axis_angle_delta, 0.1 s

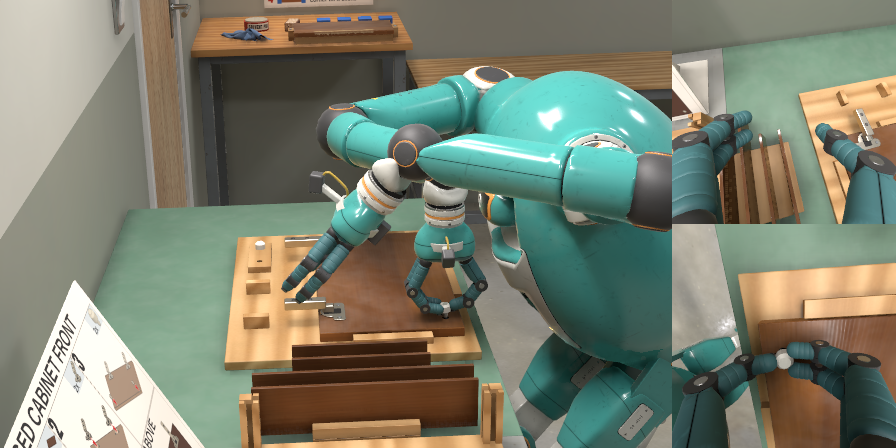R 298 180 843, -1 1 -100, 99 -17 -1, 9, tips 0 -15 129, 12 11 131, -12 11 131. L 532 307 983, 58 -26 -77, -41 -91 0, 70, tips 0 44 146, 12 -43 146, -12 -43 147. Base. Camera 756 1678 1585, -18 -92 -36, -98 20 -3

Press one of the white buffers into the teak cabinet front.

right position: 0.0 -0.1 -0.5; gripper: 0.0; thumb: 0.0 0.4 -0.1; index: 0.0 -0.5 -0.2; middle: 0.0 -0.5 -0.2
left gripper: 7.0; thumb: 0.0 0.0 0.0; index: 0.0 0.0 0.0; middle: 0.0 0.0 0.0
base: 0.0 0.0 0.0
